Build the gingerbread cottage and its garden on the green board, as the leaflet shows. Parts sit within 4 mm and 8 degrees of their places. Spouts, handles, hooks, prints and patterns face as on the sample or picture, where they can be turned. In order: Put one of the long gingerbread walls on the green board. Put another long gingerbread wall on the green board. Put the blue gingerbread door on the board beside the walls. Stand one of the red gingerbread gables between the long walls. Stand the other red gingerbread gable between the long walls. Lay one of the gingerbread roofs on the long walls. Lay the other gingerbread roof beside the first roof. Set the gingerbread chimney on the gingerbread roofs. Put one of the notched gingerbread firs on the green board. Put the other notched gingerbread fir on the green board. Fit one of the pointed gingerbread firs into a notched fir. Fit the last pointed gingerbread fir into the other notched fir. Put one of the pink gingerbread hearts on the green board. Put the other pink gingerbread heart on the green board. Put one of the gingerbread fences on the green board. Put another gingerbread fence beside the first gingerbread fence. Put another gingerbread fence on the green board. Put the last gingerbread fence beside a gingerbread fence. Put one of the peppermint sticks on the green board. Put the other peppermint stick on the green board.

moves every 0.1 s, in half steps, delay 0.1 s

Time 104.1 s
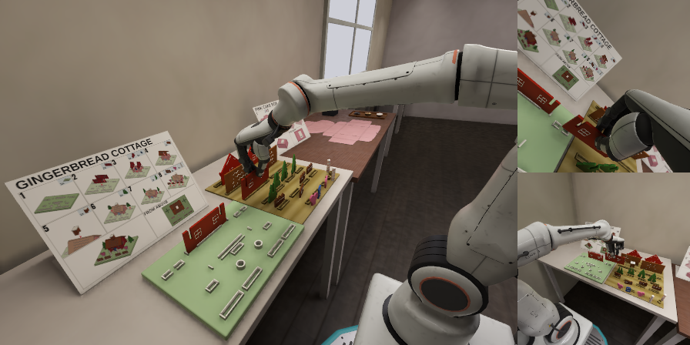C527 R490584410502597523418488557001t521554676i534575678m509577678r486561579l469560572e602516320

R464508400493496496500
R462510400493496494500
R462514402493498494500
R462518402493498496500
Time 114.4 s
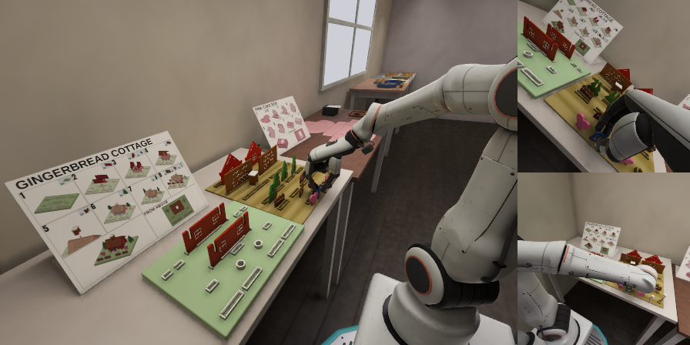C527 R549610430494600503409493541007t521553677i534582678m509580678r486557594l470556585e589515322

Rt500505500i500496500m500494500
Rt500502499i499500500m500499499
R500498500t500506498i499499499m499498498r500501498l500500499
R500484500t501510496i499497498m499497497r500500496l500500496
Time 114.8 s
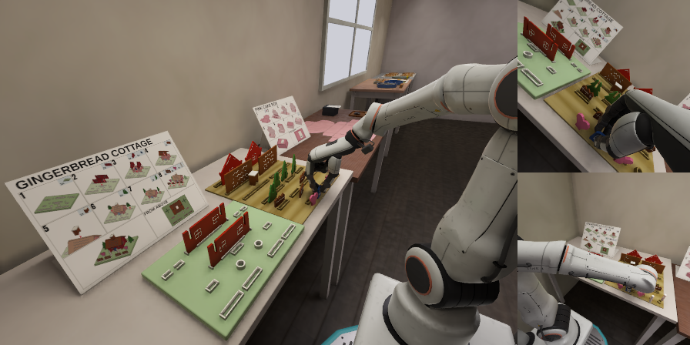C527 R549610430494600503409493541004t521554677i534580678m509577678r486557594l470556585e589515321

R498466498t501510496i499496498m499495497r500500496l501500496
R489446494m500495498r500500496l501501496
R476436487500498498500t501509497r500500496l501501496
R451444471498496498500i500496499r500500496
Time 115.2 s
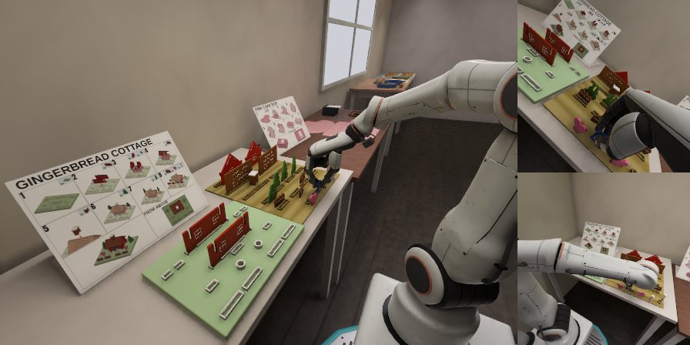C527 R547601429494600503409493541002t521555676i533580677m509577678r486557589l470557580e590515317

R426460455498496500500r500501496l500501497
R413478449500494500500r500501496l500501497
R411490446500494502500
R409500446500494502500r499501497l500501497
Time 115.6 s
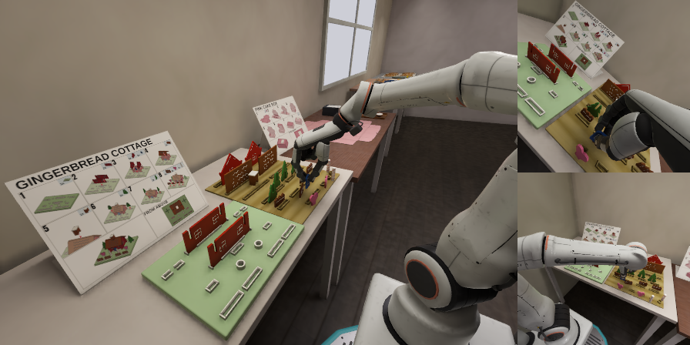C527 R531594419495600503407495538002t522555676i534580677m509577678r487558584l470558576e594517311

R407506445500494502500
R409510448500496502500r499502498l500501498
R411512448500496502500
R418514452499494504500
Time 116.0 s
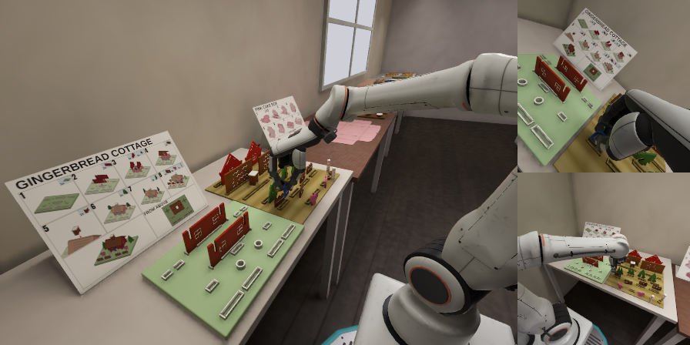C527 R511595407496600502406496534002t522555676i534580677m509577678r486559581l469559573e600517313

R430518456r500502498l500500499
R448518468499498504500
R467516481
R484512490500498502500
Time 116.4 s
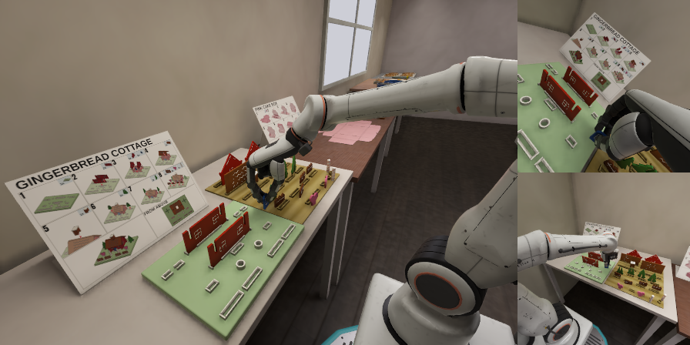C527 R498598399496600502405495532002t522555676i534580677m509577678r486561579l469559572e600516316

R495508495
R500504500
hold
R500500502500500502500
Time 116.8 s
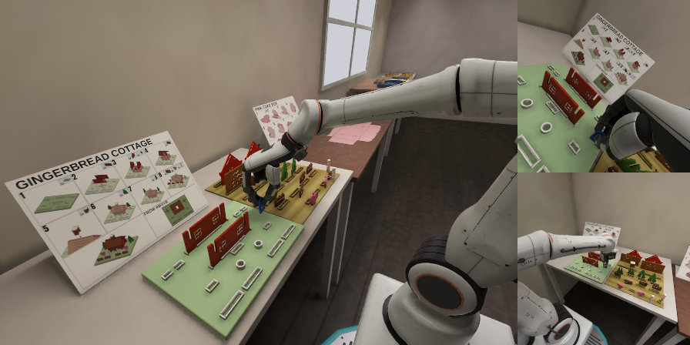C527 R496600398495600502405495531002t522555676i534580677m509577678r486561579l469559572e600516317

R500500500
hold
hold
hold
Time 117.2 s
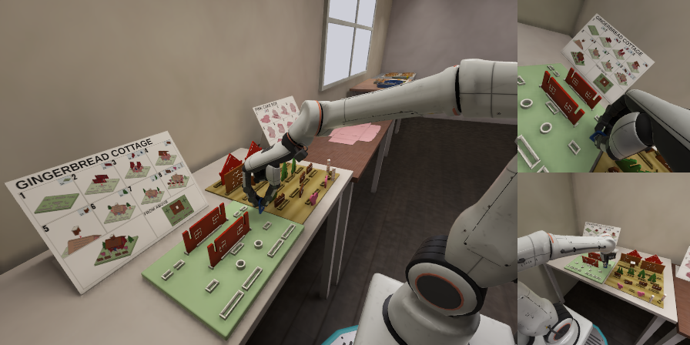C527 R496600398494600501405494531002t522555676i534580677m509577678r486561579l469559572e600516317

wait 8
R504508501502496500500
R505518503502490502500
R505522503501488504500
R503522503501490504500
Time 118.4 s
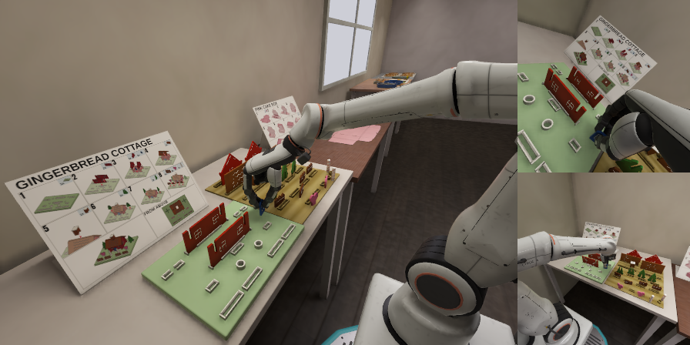C527 R496603398493600502404492525002t522555676i534580677m509577678r486561579l469559572e599516318

R504520501
R502520500t500509498
R500514500
R500508500
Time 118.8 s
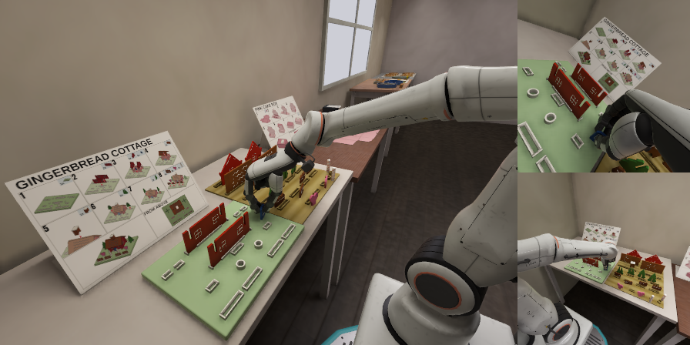C527 R497608399492600502403491523002t521555677i534580677m509577678r486561579l469559572e598516319

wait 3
Rt500504499i499498500m500497499
R502500500t500499500i500499500m500499500
Ri500501500m500501500
Rt500499500i500502500m500502500
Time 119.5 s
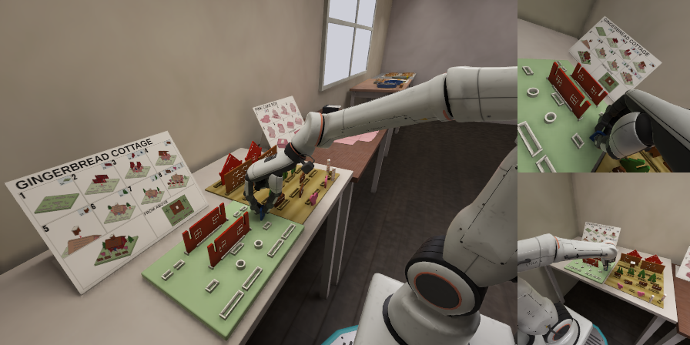C527 R497607399492600502403491523003t521555677i534580678m509577678r486561579l469559572e598516318

Rt500499500i500503500m500503500
Rt500497500i500503500m500503500
Rt500493500i500505500m500507500r500498505l501498504
hold
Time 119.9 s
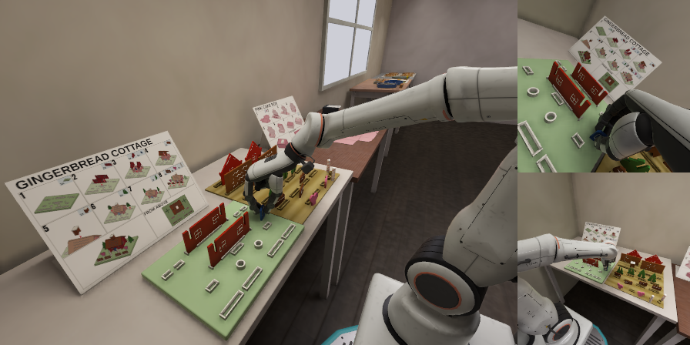C527 R497608399492600502403491523009t521552677i534584678m509581678r486561579l469559572e598516319

Ri500501500r500498510l501497508
R500496500r500498507l500499505
R500482500r500500505l500500504
R500464500498502500500r500500503l501500502
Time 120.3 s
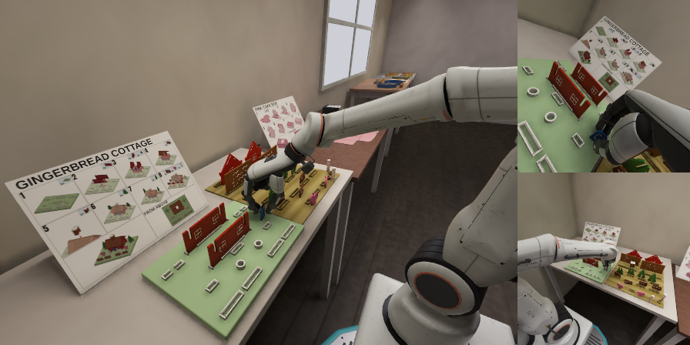C527 R497607399492600502403492523018t521547677i534586678m509586678r486557590l469556580e598516318

R498456502498510502500r500500503l501500502
R495460505498520502500t500498500i500503501m500502500l501500502
R492472509498528502500t500492500i500508501m500508500r500499502l500500502
R490484510495532503500t500487500i500513500m500513500
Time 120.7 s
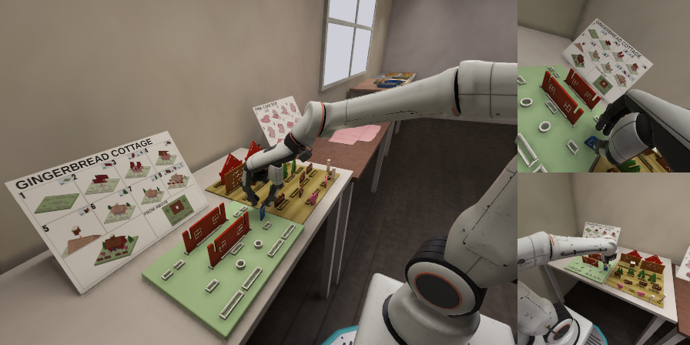C527 R496599399491600501406491534021t521545677i534587678m509588678r486558593l470556583e601516316

R490490510497534505500l500499501
R490494510497536505500
R488496508497536503500i500502500l501500501
R490498508497536503500
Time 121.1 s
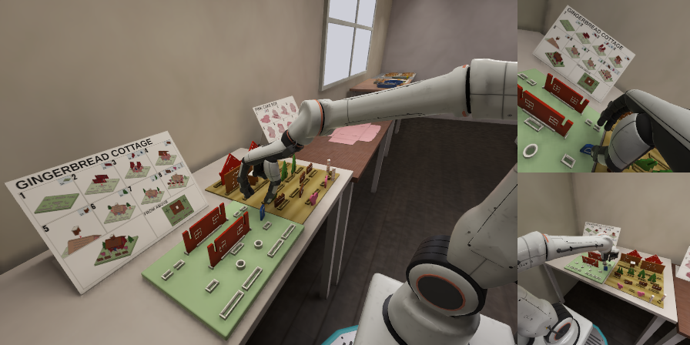C527 R493597401488599500419490558044t521534677i534599678m509600678r486557594l469555584e603517316

R490496506497536503500
R490496506497534503500
R493498505497534503500
R495498503495536503500
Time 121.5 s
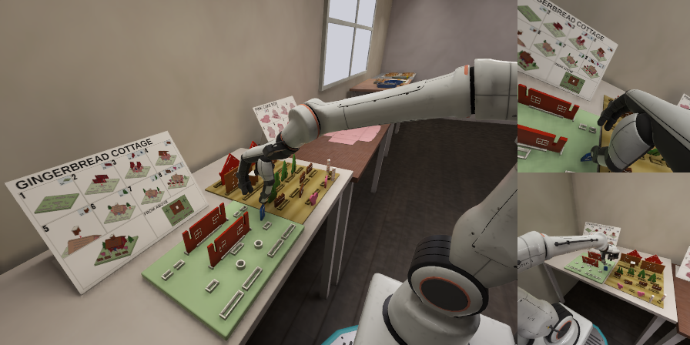C527 R491596403485599501437490577045t521533677i534599678m509600678r486557594l470556585e604517317

R497498503495536505500
R500498502497536503500
R502498500497536503500
R502496498497534503500
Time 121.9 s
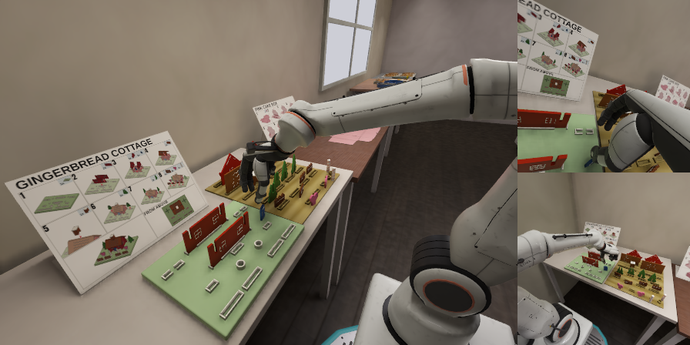C527 R490596403482598502461491591045t521533677i534599678m509600678r486557594l470556585e605516320

R505496497495536503500
R505498495495536503500
R508498493495536503500
R510498492495536503500
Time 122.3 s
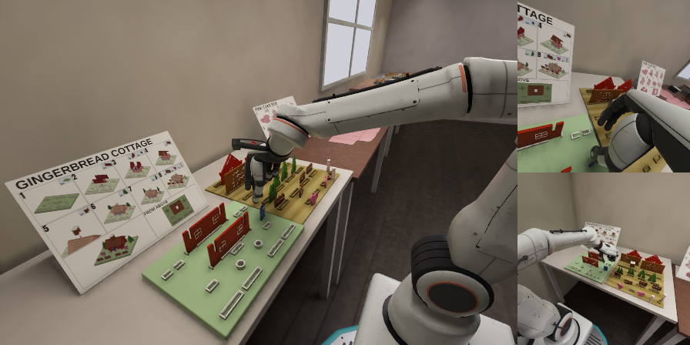C527 R491595403479598504487493599045t521533677i534599678m509600678r486557594l470556585e603516322

R512498490495534503500
R515498489495534503500
R515500489493536503500
R515500489493536503500
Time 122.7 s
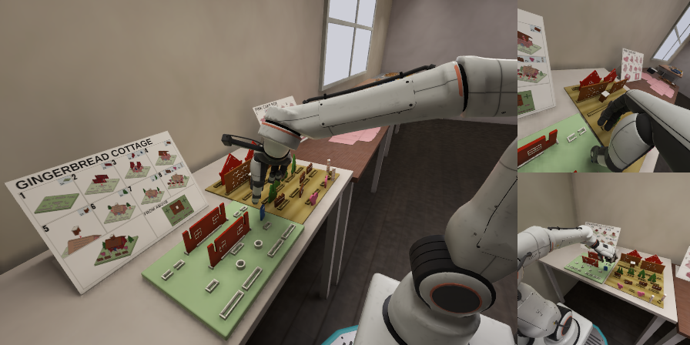C527 R493594401477597507514496599045t521533677i534599678m509600678r486557594l470556585e602516324

R515502489493534503500
R515504487493534503500
R515506489493532503500
R512508490496528501500
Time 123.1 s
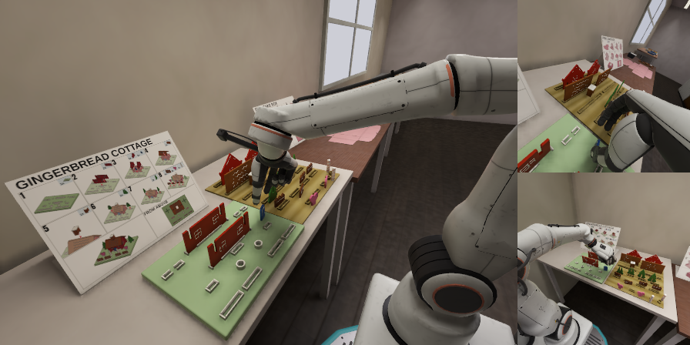C527 R496595399476597509540501592045t521533677i534599678m509600678r486557594l470556585e598515326

R510510492496520501500
R507510495496514501500
R505510497
R502508498
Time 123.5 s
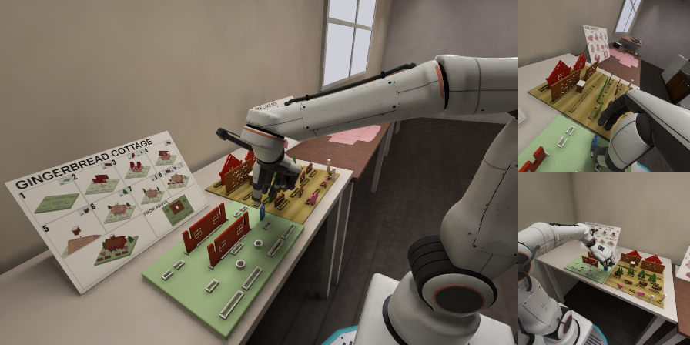C527 R498596397476596511551504586045t521533677i534599678m509600678r486557594l470556585e596515327

hold
R502500500500502500500
hold
hold
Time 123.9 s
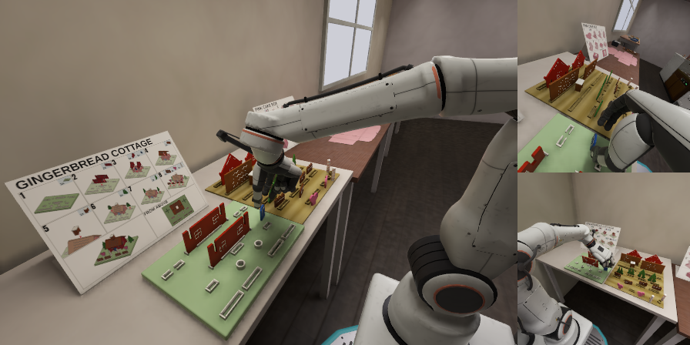C527 R498597397476597510553504585045t521533677i534599678m509600678r486557594l470556585e596515327

R502514502
R501528504500502498500
R500540502
R500542500500502500500
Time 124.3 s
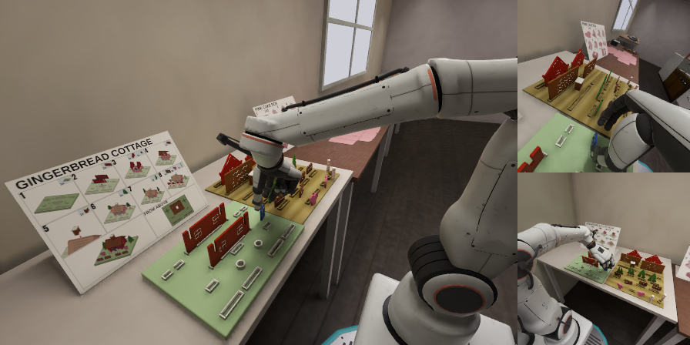C527 R498601398477597511554503584045t521533677i534599678m509600678r486557594l470556585e593515328

R502534500
R502522500t500504500i500497500m500496500
R502512500t500506500i500492500m500491500
Rt500506500i500490500m500494500
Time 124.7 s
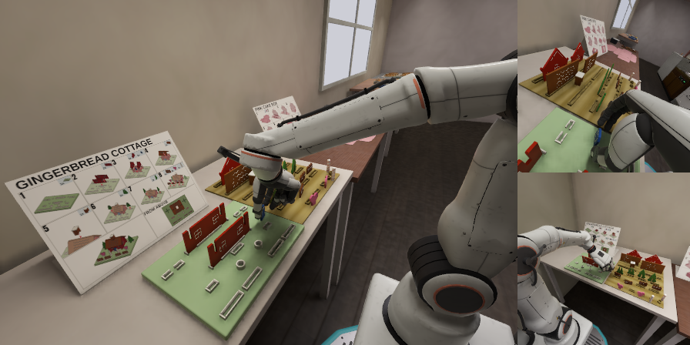C527 R498608398477597511554503584041t521535677i534598678m509597678r486557594l470556585e592515328

R502502500t500505500i500495500m500494500
Rt500505500i500496500m500496500
Rt500501500i500499500m500499500
Rt500503499i500497499m499499499r500500499l500500499
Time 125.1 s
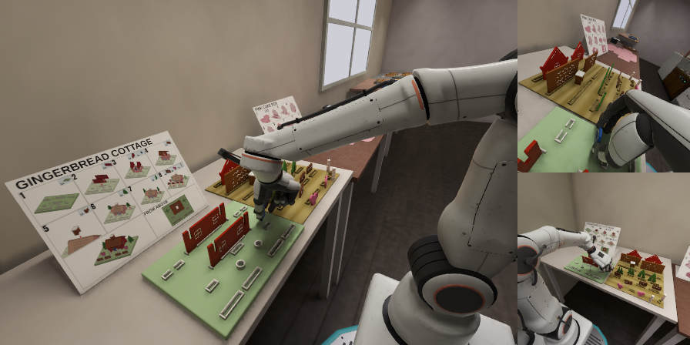C527 R498609398477597511554503584028t521541677i534591678m509590678r486557594l470556585e592515328

Rt501507498i499495499m499498499r500500496l500500496
Rt501509497i499495498m500496498l501500496
R500496500r500500496l501501496
R500482500t501508498i499492498m500497499r500500496l501501496
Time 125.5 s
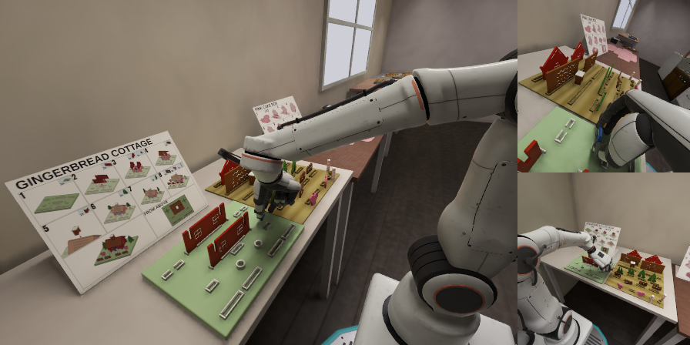C527 R498609398477597511554503584024t521543676i534590678m509587677r486557590l470556581e592515328

R500464500r500500496
R499440496r500501496l500501497
R494424489500502500500r500501496l500501497
R484418470500506500500
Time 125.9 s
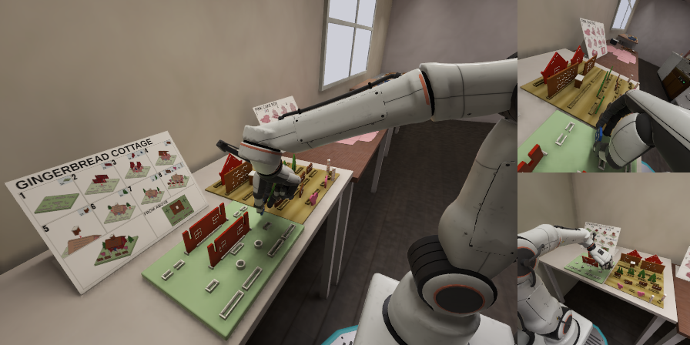C527 R498599397477597511554503584023t520543676i534590678m509585676r486557585l470557577e594515328

R471422447498512500500t503508499r499501497l500501497
R459444426498516500500
R451470412500518500500r499502498l500501498
R448496407500518500500
